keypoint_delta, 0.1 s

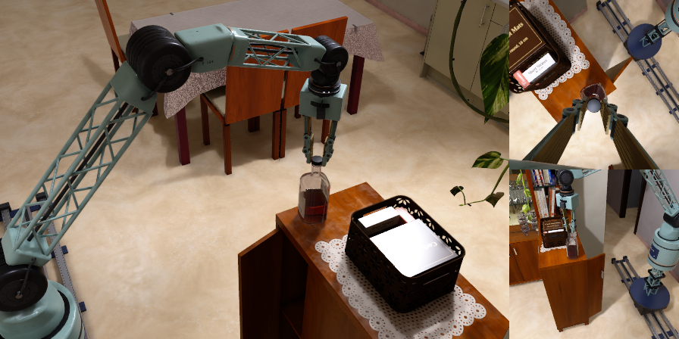R 192 1013 1307, 0 100 0, -95 0 31, 34. Camera 2344, 0 63 77, 100 0 0

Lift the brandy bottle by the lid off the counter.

R500501500536500488464500513
